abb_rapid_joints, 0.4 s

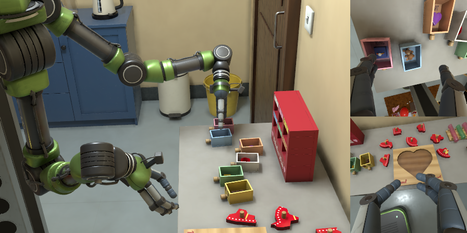R joints 55 -12 139 63 -115 67, 385 -392 201, 63 -14 -76, -21 -98 0, 32, tips 0 -25 145, 12 24 146, -12 24 146. L joints 5 37 58 55 -109 83, 647 147 87, -7 -25 -97, -25 -93 26, 126, tips 0 75 146, 12 -74 147, -12 -74 146. Torso joints 586. Base. Camera 309 -1229 920, 10 86 -50, 99 -15 -6
T_ROB_R: MoveAbsJ [55.0,-11.6,139.3,62.6,-114.6,66.9], vmax, fine, tool0;
T_ROB_R: g_MoveTo 32.0;
T_ROB_R: Set_thumb [0.0,-25.3,145.4];
T_ROB_R: Set_index [11.5,23.7,146.5];
T_ROB_R: Set_middle [-11.5,24.0,146.4];
T_ROB_L: MoveAbsJ [4.6,37.1,58.2,54.6,-109.3,82.9], vmax, fine, tool0;
T_ROB_L: g_MoveTo 126.1;
T_ROB_L: Set_thumb [0.0,75.3,145.7];
T_ROB_L: Set_index [11.5,-74.1,146.7];
T_ROB_L: Set_middle [-11.5,-74.0,146.5];
Set_torso [585.6];
Set_base [0.0,0.0,0.0];

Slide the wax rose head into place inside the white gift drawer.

T_ROB_R: g_MoveTo 32.2;
T_ROB_R: Set_thumb [0.0,-26.0,145.4];
T_ROB_R: Set_index [11.5,23.3,146.5];
T_ROB_R: Set_middle [-11.5,23.8,146.5];
T_ROB_L: MoveAbsJ [-1.4,33.4,67.1,49.3,-101.3,94.6], vmax, fine, tool0;
T_ROB_L: Set_thumb [0.0,75.2,145.7];
T_ROB_L: Set_index [11.5,-74.0,146.2];
T_ROB_L: Set_middle [-11.5,-74.5,146.4];
Set_base [0.0,0.1,0.0];
